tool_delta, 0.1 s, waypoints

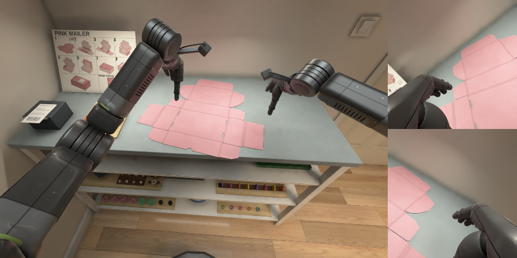R 285 401 530, -8 98 18, 20 -17 97, 96, tips 15 -12 123, 21 106 124, 4 106 125, -13 107 122, -28 104 102. L -56 347 535, 0 100 0, -4 0 -100, 96, tips 15 12 123, 21 -106 124, 4 -106 125, -13 -107 122, -28 -104 102. Base. Head 2 45. Camera 1409, 0 73 69, 100 0 0

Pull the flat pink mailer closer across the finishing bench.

R503493514507496500500t500500500m500500500r500500500l500500500 L500500499500500500500 B500500500 E499499
